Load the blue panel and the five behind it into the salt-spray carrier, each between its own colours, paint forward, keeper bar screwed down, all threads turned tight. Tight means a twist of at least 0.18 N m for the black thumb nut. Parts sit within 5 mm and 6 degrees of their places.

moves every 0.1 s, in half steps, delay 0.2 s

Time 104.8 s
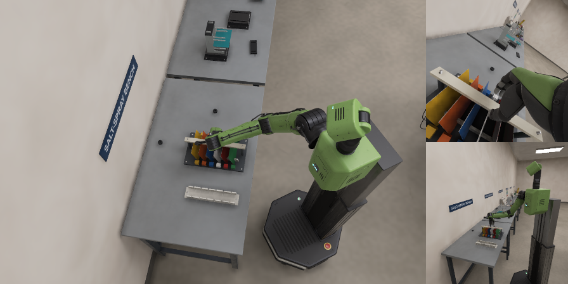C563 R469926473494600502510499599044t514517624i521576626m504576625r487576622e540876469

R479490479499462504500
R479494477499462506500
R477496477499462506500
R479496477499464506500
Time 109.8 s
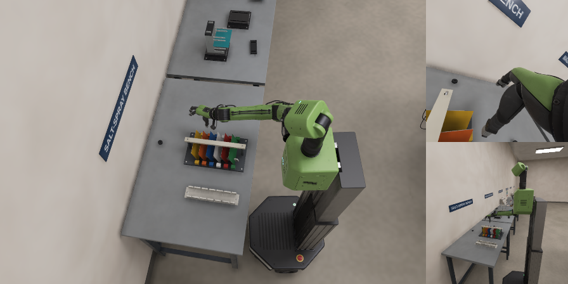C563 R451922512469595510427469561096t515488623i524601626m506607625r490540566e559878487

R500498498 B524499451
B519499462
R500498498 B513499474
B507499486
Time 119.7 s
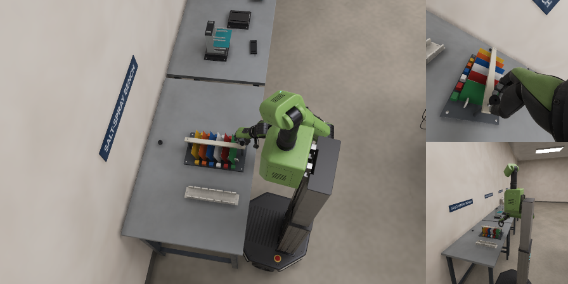C563 R508928468500600499410500544020t515529624i524564625m506562625r490543556e604878453

hold
R500502500500498500500
R500506500502496500500
R500508498
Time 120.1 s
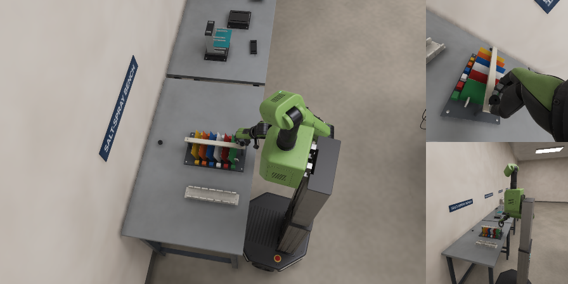C563 R508928468499600499410500544020t515529624i524564625m506562625r490543556e604878453

R500506498
R500506500
R500506500
R500508500
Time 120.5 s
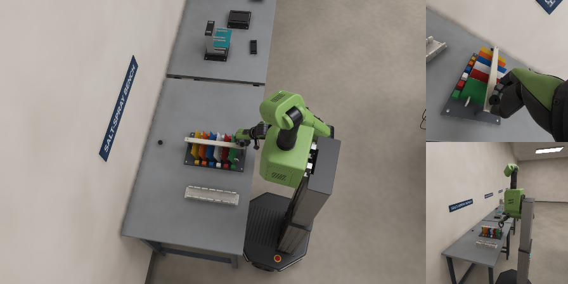C563 R508930468500600500409500542020t515529624i524564625m506562625r490543556e604878452

R500506500
R500504500
hold
hold
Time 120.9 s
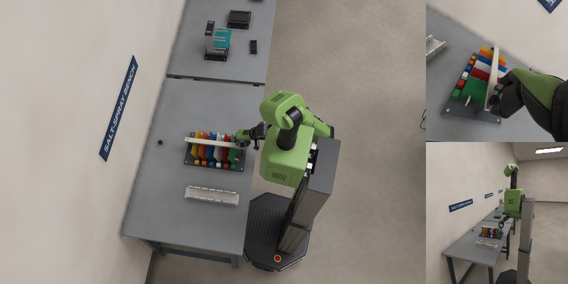C563 R508931468499600500409500542020t515528624i524564625m506562625r490543556e604878451

R500502500t501506499i499496499m500498499
R500502502t501500500i500499500m500499500
Rt500498500i500502500m500502500
R505502505t500497500i500503500m500503500
R522500513502498500500t500497500i500504500m500505500
R533498522t500496500i500506500m500507500r500499502
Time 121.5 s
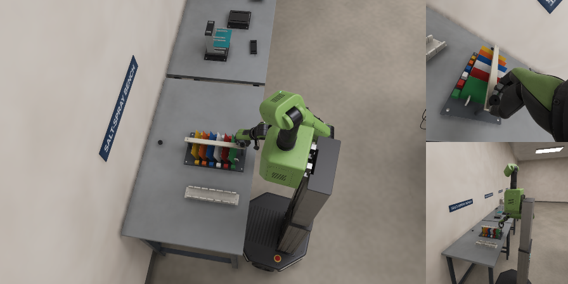C563 R508931469500600500409500542024t515526624i524566625m506564625r490543556e604877452

R505498526504500499500m500506500r500499505
R468500518504502501500i499500499r500498508
R447498477500500500500i499500500
R455498433494496499500i500499500r500499505
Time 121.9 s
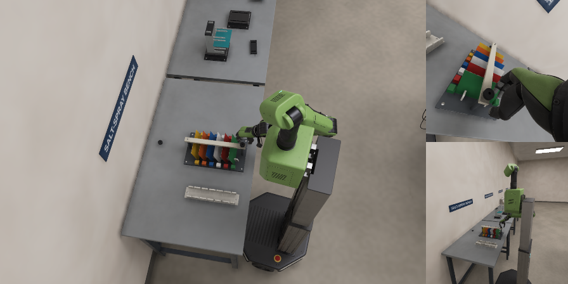C563 R509931473499600502409498542034t515523624i524572625m507571625r490541561e605876458

R493498430492496499500
R531498460t505506500
R553500519502500500500r500500501
R545500569504502501500t500501500
